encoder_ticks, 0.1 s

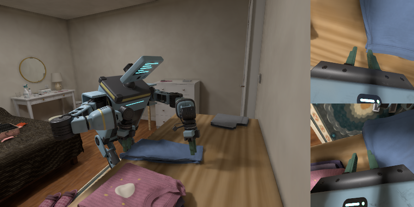R joints 118 60 -84 135 -89 96 59, 371 -248 863, -2 -5 -100, -28 96 -5, 31. L joints 122 -6 -90 42 -96 76 65, 679 -42 857, 22 -10 -97, -25 95 -16, 31. Torso joints 332. Base. Camera 1104 -785 1333, -66 71 -24, 74 67 -4
3389,2732,1093,3589,1030,3145,2717,31,3432,1980,1019,2527,957,2917,2782,31,332,0,0,2048

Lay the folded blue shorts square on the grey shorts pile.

3394,2730,1098,3589,1038,3151,2719,31,3435,1984,1023,2534,961,2921,2787,31,332,0,0,2048
